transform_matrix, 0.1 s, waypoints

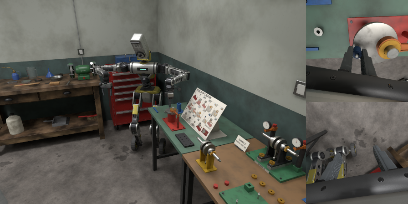R 329 -320 132, 0 0 -100, 0 -100 0, 70. L 509 350 147, 0 0 -100, 96 27 0, 18. Base. Camera 2115 587 850, -90 -22 -39, -23 97 -2
right matrix: 1.000 -0.001 0.001 0.329 -0.001 -1.000 0.003 -0.320 0.001 -0.003 -1.000 0.132; gripper: 0.070
left matrix: -0.274 0.962 -0.001 0.509 0.962 0.274 0.000 0.350 0.000 -0.001 -1.000 0.147; gripper: 0.018
base: 0.000 0.000 0.000

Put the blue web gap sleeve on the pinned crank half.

right matrix: 1.000 -0.001 0.001 0.330 -0.001 -1.000 0.003 -0.320 0.001 -0.003 -1.000 0.132
left matrix: -0.272 0.962 0.001 0.509 0.962 0.272 0.002 0.350 0.002 0.002 -1.000 0.142; gripper: 0.013
base: 0.000 0.000 0.001
